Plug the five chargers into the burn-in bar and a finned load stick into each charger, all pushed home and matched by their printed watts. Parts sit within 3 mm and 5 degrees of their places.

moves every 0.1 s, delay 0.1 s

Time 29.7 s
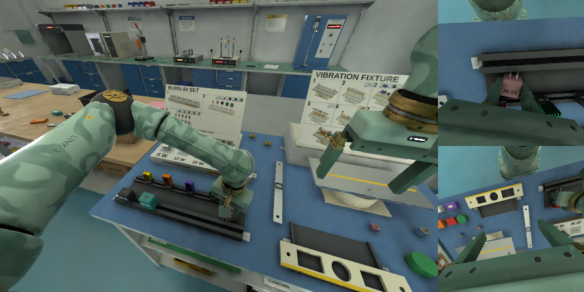C539 R566557293500600500404500529110e619506244 L508620309494599492415499553035e447535322

L497482496500501499500
L491477493500506499500
L485477491500510499500
L481483491501513499500
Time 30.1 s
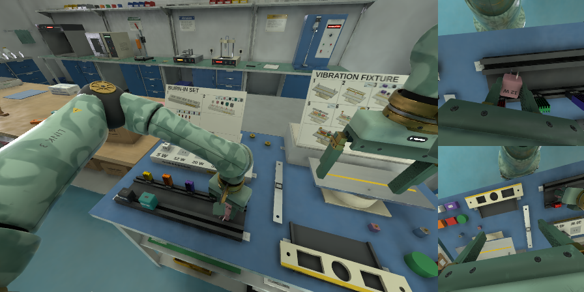C539 R566557293500600500404500529110e619506244 L506613307495600493419500558035e444531322

L480492492501515499500
L479497494500516498500
L480498496500517498500
L480498499500517498500
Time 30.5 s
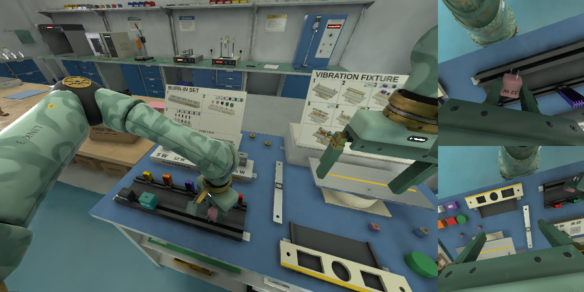C539 R566557293500600500404500529110e619506244 L498609304496600495432501573035e434529321

L481499501501517498500
L482500502501516498500
L483500503501516499500
L483500503500517499500
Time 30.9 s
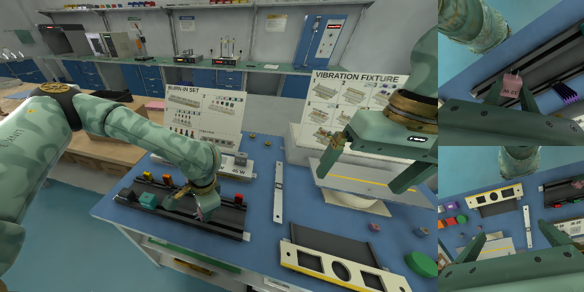C539 R566557293500600500404500529110e619506244 L489609305498600496455503589035e424531319

L483500503500517498500
L482500503501517498500
L482500503501516498500
L482499503501516498500
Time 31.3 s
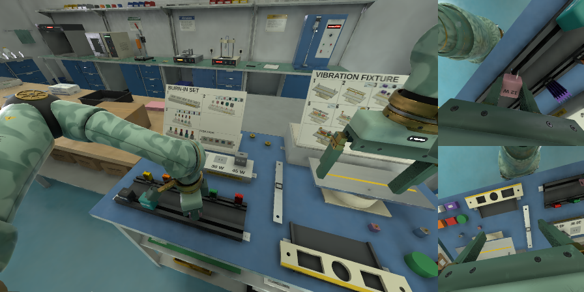C539 R566557293500600500404500529110e619506244 L481609306500600497480503598035e414534316

L483499504501517498500
L483500503501517498500
L483500503500516498500
L483500503500516498500
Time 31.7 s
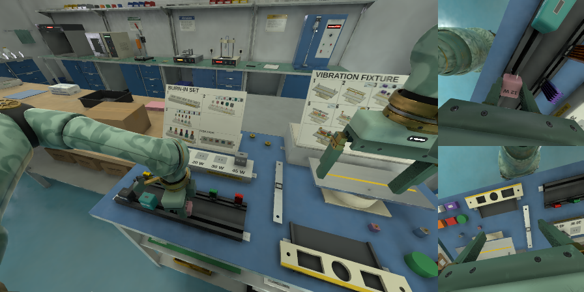C539 R566557293500600500404500529110e619506244 L474609308503600498506502600035e403537312

L483501503501516498500
L486504503501513498500
L489508502501510499500
L494510501501506500500
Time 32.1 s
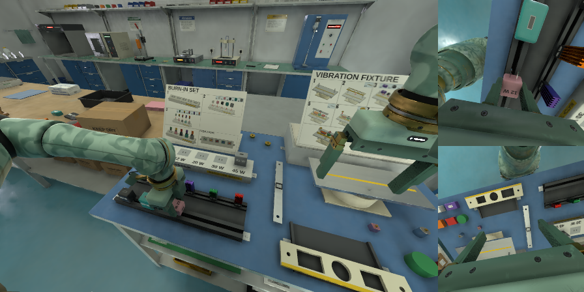C539 R566557293500600500404500529110e619506244 L467611309505600497527501596035e395539306

L497510500500503500500
hold
L500501500
hold
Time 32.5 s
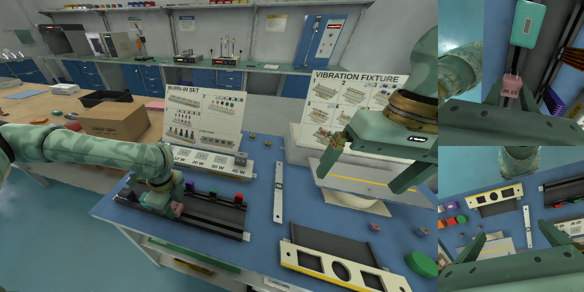C539 R566557293500600500404500529110e619506244 L466614310505600497531501595035e393542305

L500500499
hold
L500502499
L500504500
L500504500
L500503500500500500521
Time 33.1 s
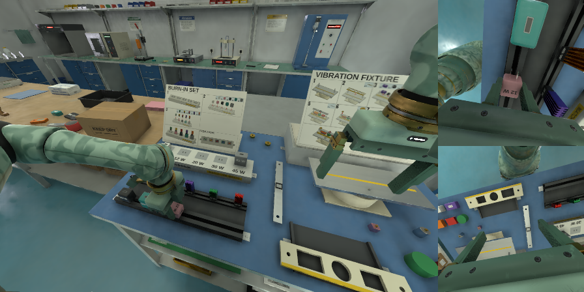C539 R566557293500600500404500529110e619506244 L466615309505600497531501595035e394542305

hold
hold
hold
hold
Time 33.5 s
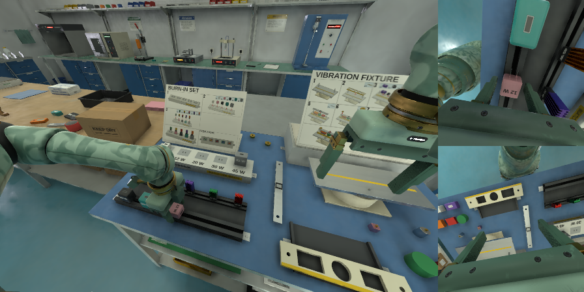C539 R566557293500600500404500529110e619506244 L466616309505600497531501595056e394543305

L500499499501500503500
L499499499502500506500
L499500500504500511500
L499500500505500515500
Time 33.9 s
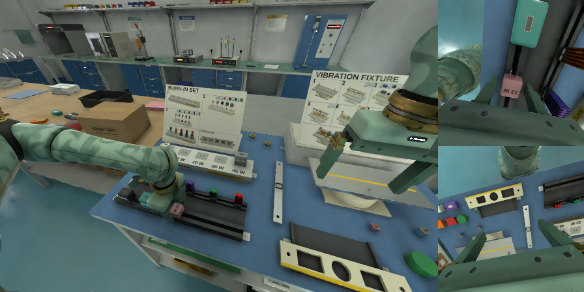C539 R566557293500600500404500529110e619506244 L466616309499600499531501595056e396542307

L499499500505500517500
L498498500505500517500
L498498499506500517500
L499498499506500518500
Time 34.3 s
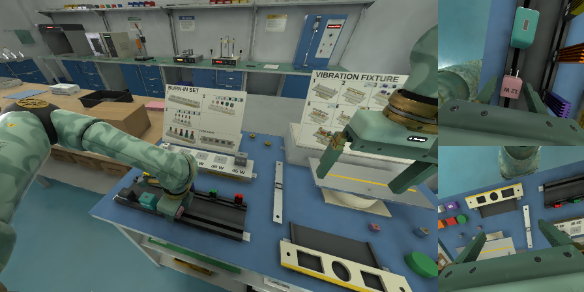C539 R566557293500600500404500529110e619506244 L465616310475597507530501595056e410537315

L499497500506501518500
L499497500505500518500
L498499500505500517500
L498499500506500517500
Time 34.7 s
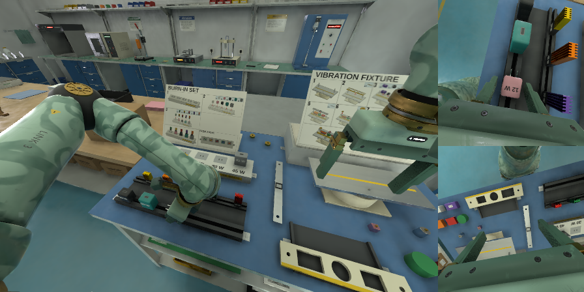C539 R566557293500600500404500529110e619506244 L465615310451586515531501595056e431531321

L498500500506500517500
L498500500505500517500
L498499500505500517500
L499499500505500516500
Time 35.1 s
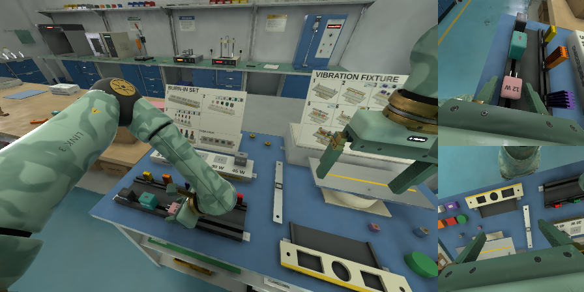C539 R566557293500600500404500529110e619506244 L464615310430569522531501595056e451529321

L499499500505500514500
L499499499504500511500
L500499499503500508500
L500500500501501505500
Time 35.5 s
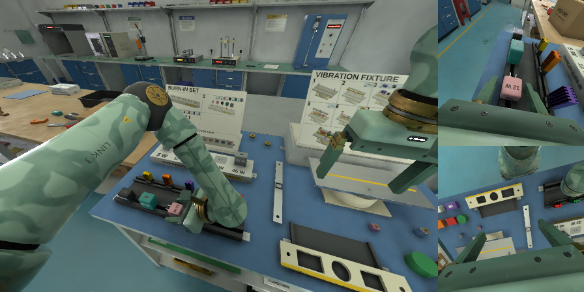C539 R566557293500600500404500529110e619506244 L464615310419552526531500595056e467530317

L500500500
L499500499500500501500
hold
hold
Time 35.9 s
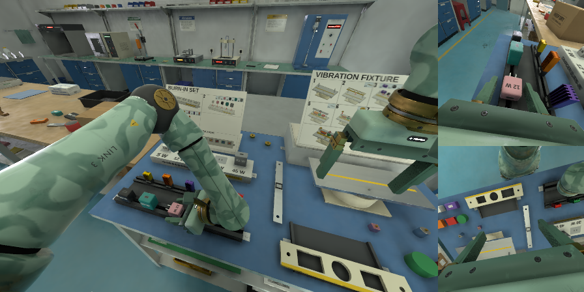C539 R566557293500600500404500529110e619506244 L464615310417549527531501595056e470531316

L500499500500500500460
L500499500500500500460
L500500500500500500460
L500500499500500500490
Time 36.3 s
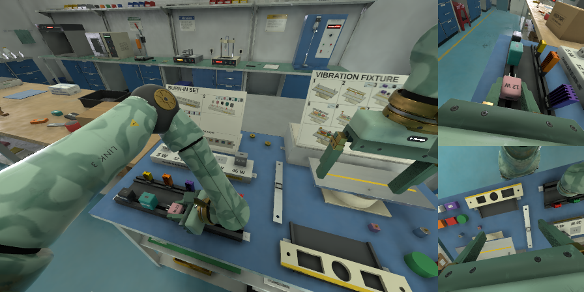C539 R566557293500600500404500529110e619506244 L464615310417549526531501595035e471531316

L500500499500500499490
L500500500500500499490
L500500500500500500500
hold
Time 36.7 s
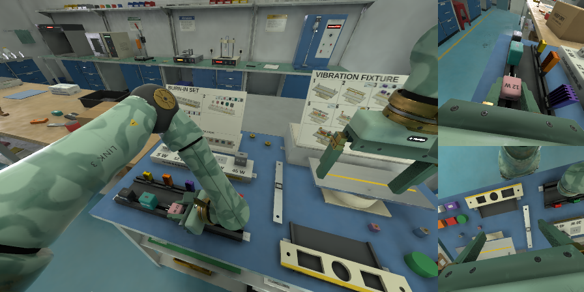C539 R566557293500600500404500529110e619506244 L464615310417549526531501595035e470530316

hold
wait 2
L499491500
L499482500501499499500
L499475502502497496500e486476500
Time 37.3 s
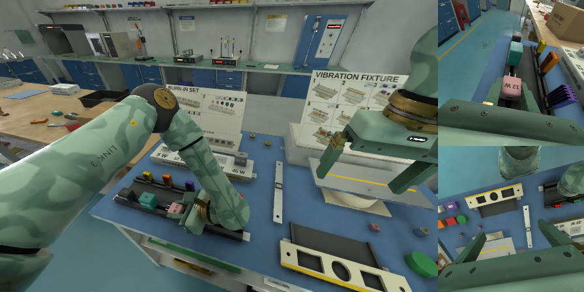C539 R566557293500600500404500529110e619506244 L464614310417549527531501595035e470529316

L499472504504494493500e479472500
L498478506505492491500
L497486507506491490500
L497490508506490489500
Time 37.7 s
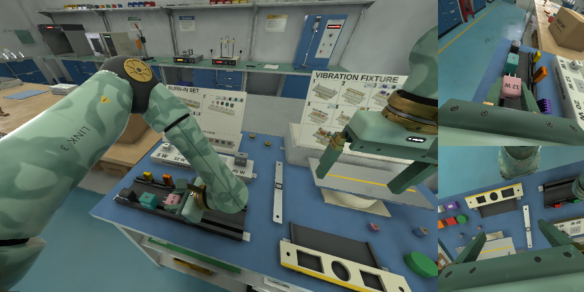C539 R566557293500600500404500529110e619506244 L464604312420555524525494597035e462518316

L498490509507490488500
L498490509507490488500
L497491508506490488500
L498491509507490488500
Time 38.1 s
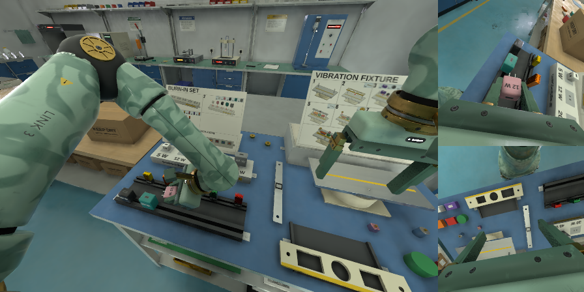C539 R567557293500600500404500529110e619506244 L462599316428567518506481598035e450512316

L498491511507491489500
L499493513506491489500
L499495516506491488500
L498497519507491488500e470504498
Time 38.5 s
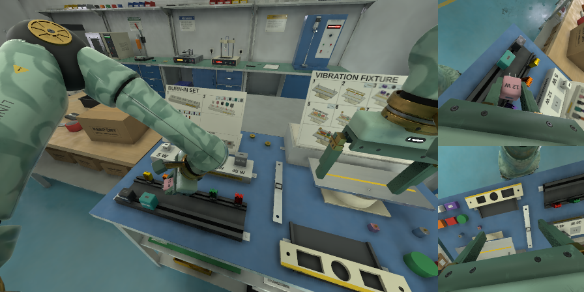C539 R567557293500600500404500529110e619506244 L462596320437576515490473596035e438509315

L498499521507491489500e472508499
L499499521506491489500e475507498
L500499521506491489500
L500499521507491488500
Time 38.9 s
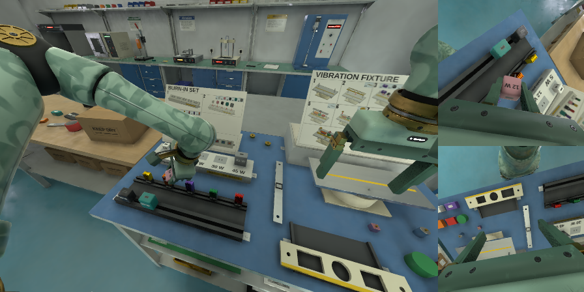C539 R566557293500600500404500529110e619506243 L461595329451586515469467589035e426511314

L499499522507491488500
L499498522506491489500
L499498522506491489500
L500498522507491488500
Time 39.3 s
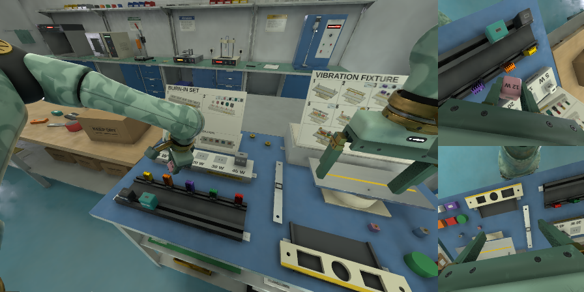C539 R566557293500600500404500529110e619506244 L461595339464592517451466580035e417514313

L499498522507491488500
L499498522506491489500
L499498522506491489500
L500498522507491489500
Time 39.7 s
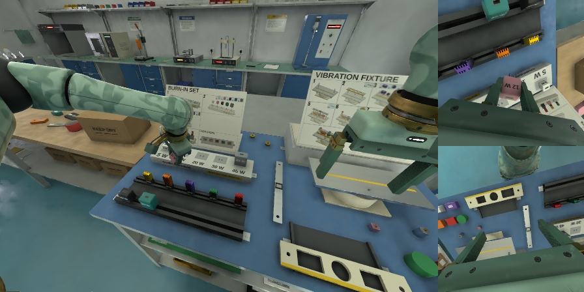C539 R566557293500600500404500529110e619506244 L460594348476595521437468571035e410518311

L500498522507491488500
L499499522507491488500
L499500522507491488500
L500504521507491489500
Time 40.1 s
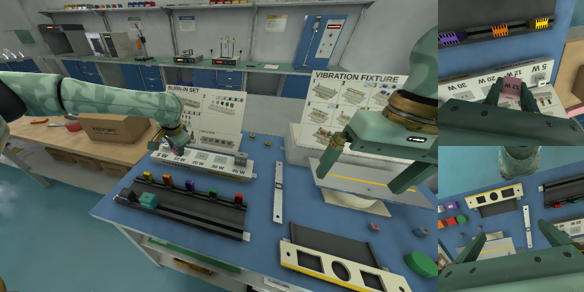C539 R566557293500600500404500529110e619506244 L460594359490595528421475556035e405522310

L500506521507491489500
L501507520506491488500
L500507520506491488500
L500507520507491489500
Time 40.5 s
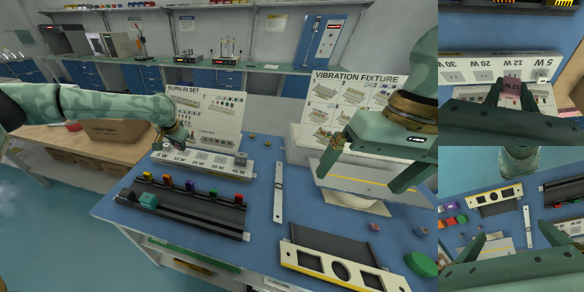C539 R566557293500600500404500529110e619506244 L460596367500593536412483544035e401527309

L500508518506492489500
L501512515505493491500
L500515511504495493500
L500514506503497496500
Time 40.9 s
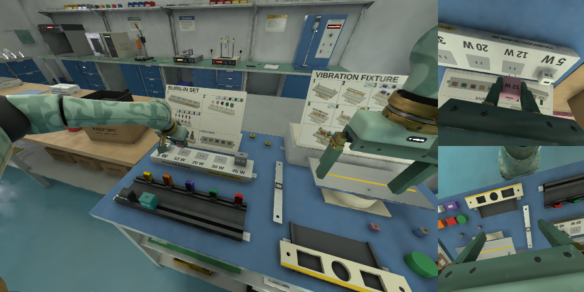C539 R566557293500600500404500529110e619506244 L460600376510589544405495531035e400532309

L500511502
L501506499
hold
L500500499
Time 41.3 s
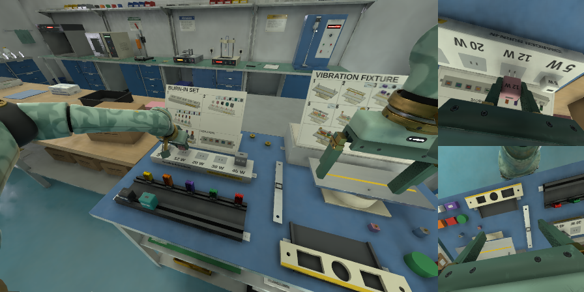C539 R566557293500600500404500529110e619506244 L460606378512587548404498527035e400535309

L500500499500500499500
hold
hold
hold
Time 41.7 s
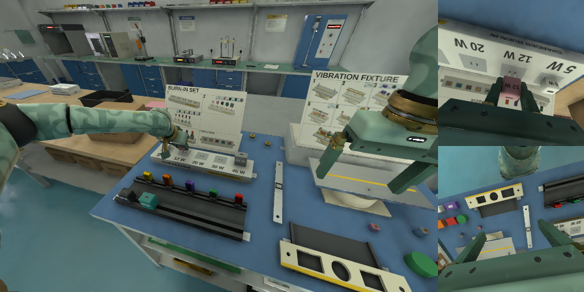C539 R566557293500600500404500529110e619506244 L460606378513587548404499527035e400535309

hold
hold
L500498500
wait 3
L500501500
L500502501
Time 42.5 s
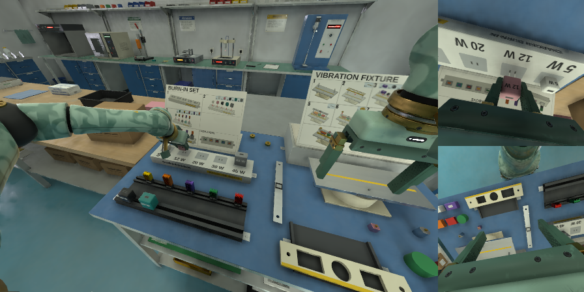C539 R566557293500600500404500529110e619506244 L460606378513587548404499527035e400535309

L500503501
L500503500
L500504500
L500505500
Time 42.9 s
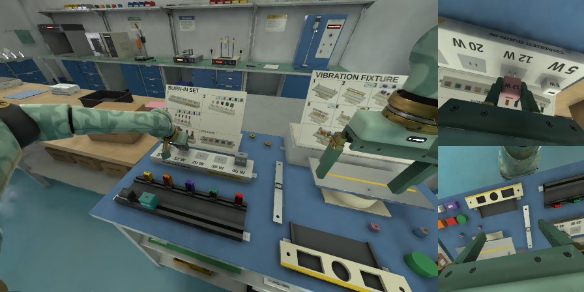C539 R566557293500600500404500529110e619506244 L460607379513587548404499528035e400536310

L500505499
L500504500
L500503500
hold
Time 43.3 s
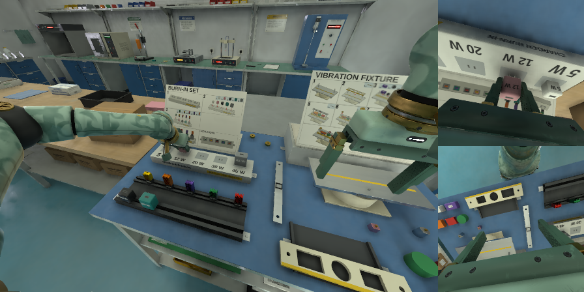C539 R566557293500600500404500529110e619506244 L460609379513587548404499528035e400537310

hold
L500506500
L500510500e504502503
L500511500e503501502
L500510500
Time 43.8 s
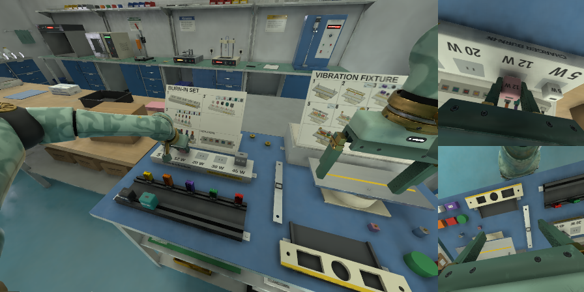C539 R566557293500600500404500529110e619506244 L460611379513587548404499527035e401537310

L500510500
hold
L500508500
hold
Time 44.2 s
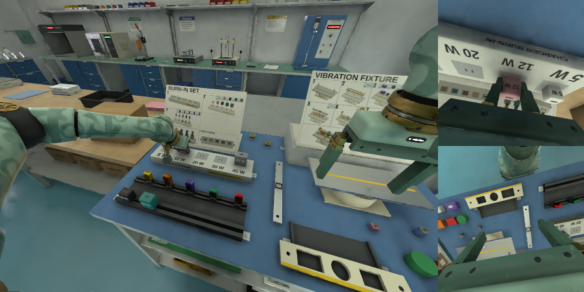C539 R566557293500600500404500529110e619506244 L460612379513586549404499527035e401537311

L500505500
L500502500
L500499499
L500498499
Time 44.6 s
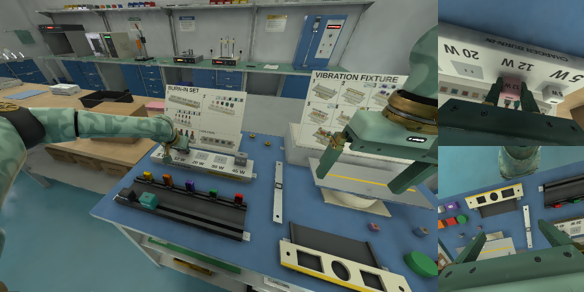C539 R566557293500600500404500529110e619506244 L460612379513587548404499527035e401537311

hold
hold
L500498499500500500521
hold
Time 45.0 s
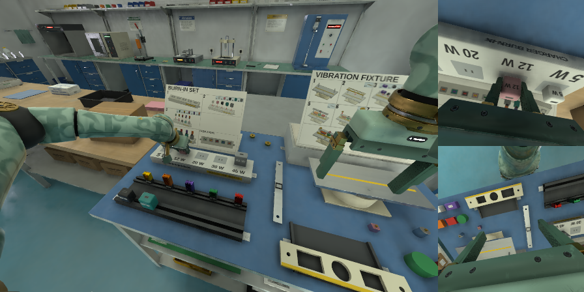C539 R566557293500600500404500529110e619506244 L460612379513587548404499527035e401537310

hold
hold
L499496497
L498488493
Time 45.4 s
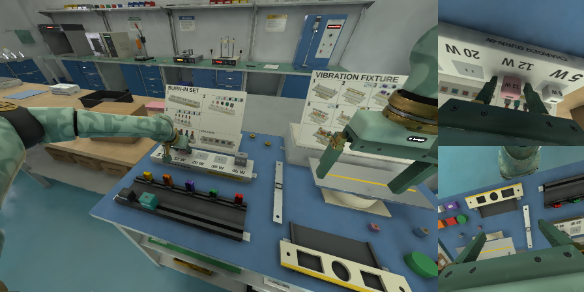C539 R566557293500600500404500529110e619506244 L460612378513587548404499527056e401537310

L494479485499499501500
L489472474497500501500
L482473467494500502500
L477483464491500503500
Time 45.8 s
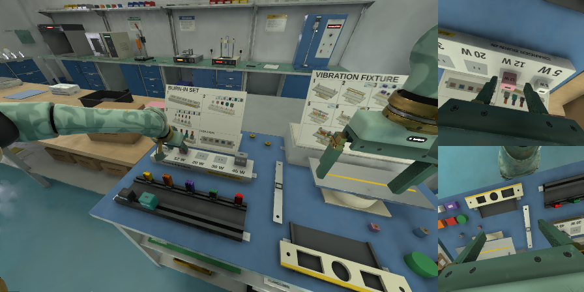C539 R566557293500600500404500529110e619506244 L456602370512588545404499527056e395533306

L474491463488500503500
L472495463487500503500
L471496462487500504500
L471496462487500504500e482500480
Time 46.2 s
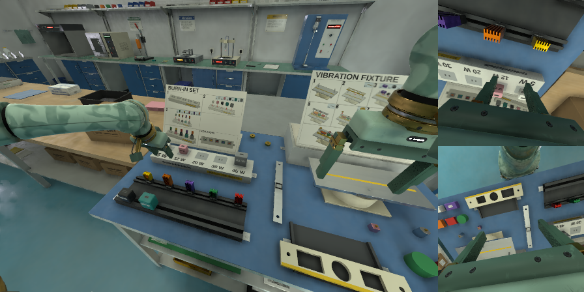C539 R566557293500600500404500529110e619506244 L446598357509594533404499527056e385532296

L472497462487500504500
L472499462487500504500
L472505462488500504500
L473512462489500503500
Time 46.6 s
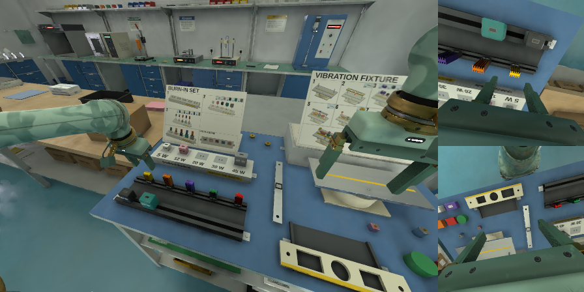C539 R567557293500600500404500529110e619506244 L433597339503599513404499528056e377534287

L476516465491500502500
L480516471493500502500
L485513478495500502500
L490509485497500502500
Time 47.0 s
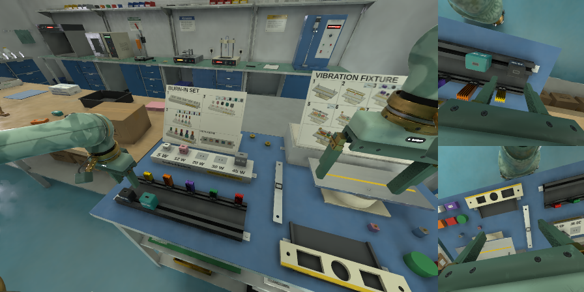C539 R567557293500600500404500529110e619506244 L424603326500600503404500528056e371540276

L494505492498500501500
hold
L500500499
hold
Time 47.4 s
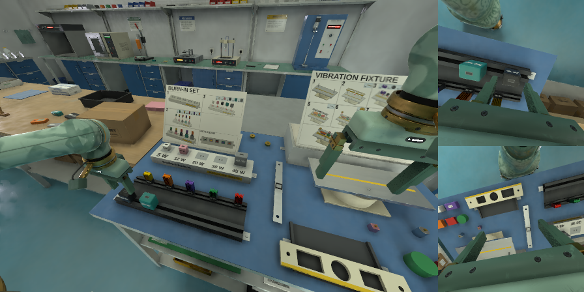C539 R567557293500600500404500529110e619506244 L421605322499600500404499528056e370542273

hold
L499510499
L499520498
L499521499
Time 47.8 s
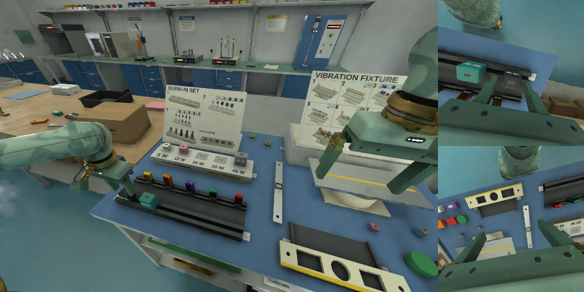C539 R567557293500600500404500529110e619506244 L421608322499600500404499528056e370542273

L500517500
L500513500
L500510500
L500505499
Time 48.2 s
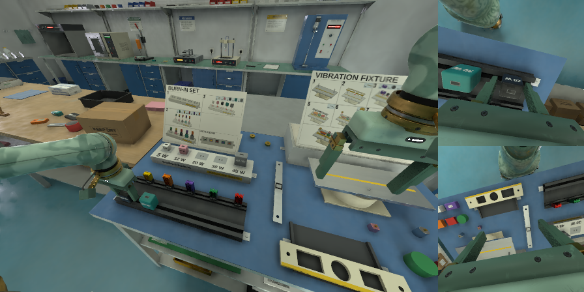C539 R567557293500600500404500529110e619506244 L421616322499600500404499528056e370543275

hold
hold
L500500500500500500460
L500500500500500500460
